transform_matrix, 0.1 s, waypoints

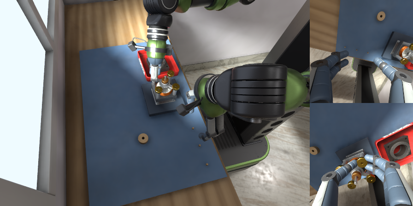R 503 -27 124, 0 0 -100, -32 -95 0, 15, tips 0 -17 144, 12 16 146, -12 14 145. L 442 200 185, 0 0 -100, 17 -98 0, 59, tips 0 38 145, 12 -38 147, -12 -38 147. Base. Camera 630 395 637, -16 -51 -84, -97 24 4
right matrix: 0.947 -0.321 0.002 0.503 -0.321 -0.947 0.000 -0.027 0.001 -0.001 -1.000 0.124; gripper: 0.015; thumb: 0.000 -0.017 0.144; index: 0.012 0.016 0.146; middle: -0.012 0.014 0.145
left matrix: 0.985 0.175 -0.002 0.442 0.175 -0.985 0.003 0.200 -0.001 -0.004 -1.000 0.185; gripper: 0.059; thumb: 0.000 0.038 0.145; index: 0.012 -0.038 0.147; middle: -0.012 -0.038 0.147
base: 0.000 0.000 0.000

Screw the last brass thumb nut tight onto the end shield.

right matrix: 0.947 -0.322 0.000 0.500 -0.321 -0.947 0.002 -0.037 -0.001 -0.002 -1.000 0.127; gripper: 0.037; thumb: 0.000 -0.032 0.145; index: 0.012 0.030 0.146; middle: -0.012 0.029 0.146
left matrix: 0.986 0.166 -0.003 0.443 0.166 -0.986 0.003 0.201 -0.002 -0.004 -1.000 0.184; index: 0.012 -0.037 0.147; middle: -0.012 -0.039 0.147
base: -0.001 0.000 0.000
